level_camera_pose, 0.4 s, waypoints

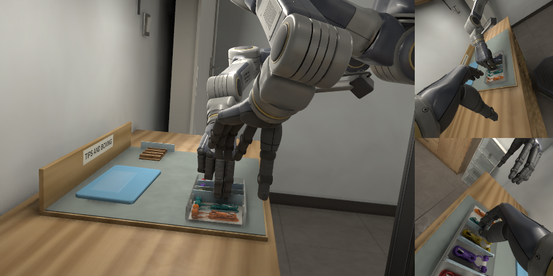R 50 269 761, -2 100 -9, -5 -9 -99, 0, tips 14 41 124, 23 54 125, 6 53 125, -10 43 56, -22 42 51. L 75 168 578, -6 98 19, 30 20 -93, 96, tips 15 12 123, 21 -106 124, 4 -106 125, -13 -107 122, -28 -104 102. Base. Camera 313, 2 21 98, 100 -8 0
R512567440498600491495491401000t500500500i500500500m500500500r500500500l500500500 L519542395494598519530520407096t500500500i500500500m500500500r500500500l500500500 B500500500

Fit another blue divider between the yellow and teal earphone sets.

R513567440t501512495i499494498m500493497r500499500
